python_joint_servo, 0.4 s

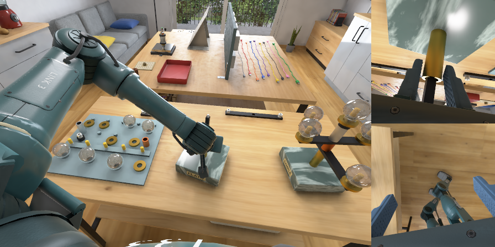R joints 146 86 -118 109 -77 116 -103, 330 -441 371, -1 -1 -100, -78 -62 1, 110. L joints 96 34 -127 114 -142 68 -65, 500 176 114, 61 15 -78, -23 97 0, 31. Torso joints 448. Base. Head 28 42. Camera 103 39 582, 66 35 -67, 47 -88 0
right.servo_j([2.545, 1.503, -2.062, 1.910, -1.342, 2.016, -1.799])
right.gripper.move(0.110)
left.servo_j([1.681, 0.598, -2.217, 1.994, -2.486, 1.185, -1.136])
left.gripper.move(0.031)
torso.move(0.448)
base.move(0.000, 0.000, 0.000)
head.move(0.488, 0.735)

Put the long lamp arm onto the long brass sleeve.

left.servo_j([1.684, 0.599, -2.216, 1.995, -2.479, 1.185, -1.141])
left.gripper.move(0.042)
